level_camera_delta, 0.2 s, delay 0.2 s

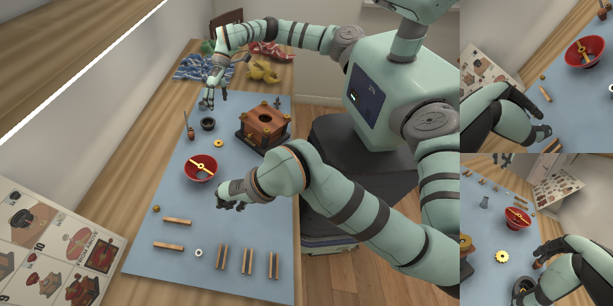R -39 466 640, 12 98 -16, -63 -5 -77, 61, tips 13 5 106, 20 81 106, 5 76 105. L 8 453 234, 2 100 -1, 99 -3 -15, 5, tips 13 -26 104, 13 -52 105, 5 -37 63. Camera 594, 0 76 66, 100 0 0

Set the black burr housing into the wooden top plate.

R459553495517492514508t500494499i500499499m500504500 L500500500500500500501t500500500i500500500m500500499
